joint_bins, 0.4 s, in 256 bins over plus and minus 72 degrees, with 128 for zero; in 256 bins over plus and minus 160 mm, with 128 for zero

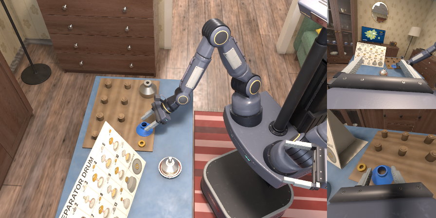R joints -9 29 -17 121 18 -25 155, 554 -261 59, 79 -10 -61, -12 -99 0, 56. L joints 19 -34 -20 116 60 77 89, 300 288 412, 77 -64 -7, -63 -77 8, 110. Torso joints 438. Base. Camera 816 534 1213, -25 -57 -78, -91 41 0

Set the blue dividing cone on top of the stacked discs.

132 130 132 126 128 127 127 129 128 128 128 128 128 128 128 255 128 128 128 128
